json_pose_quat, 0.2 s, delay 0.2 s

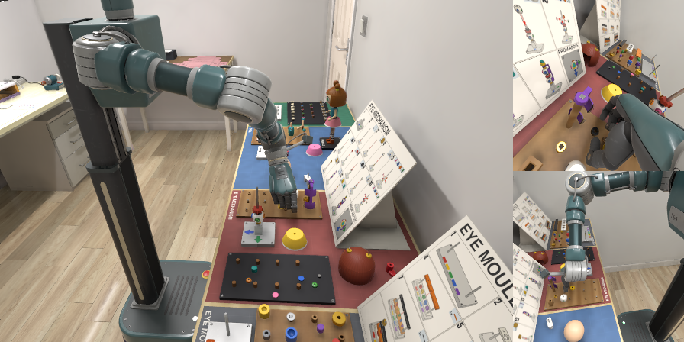R 506 -93 15, 21 2 -98, 11 -99 0, 21, tips 17 22 107, 17 71 108, 6 44 74, -10 41 66, -21 39 59. Base. Camera 473 -872 615, -8 85 -52, 100 8 -4
{"arm": {"position": [0.506, -0.093, 0.015], "rotation": [0.006, -0.993, -0.054, -0.105], "gripper": 0.021, "thumb": [0.017, 0.022, 0.107], "index": [0.017, 0.071, 0.108], "middle": [0.006, 0.044, 0.074], "ring": [-0.010, 0.041, 0.066], "little": [-0.021, 0.039, 0.059]}, "base": [0.000, 0.000, 0.000]}

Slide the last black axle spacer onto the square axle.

{"arm": {"position": [0.507, -0.094, 0.004], "rotation": [0.006, -0.993, -0.054, -0.106], "gripper": 0.013, "thumb": [0.018, 0.027, 0.107], "index": [0.018, 0.066, 0.108], "ring": [-0.010, 0.040, 0.065]}}
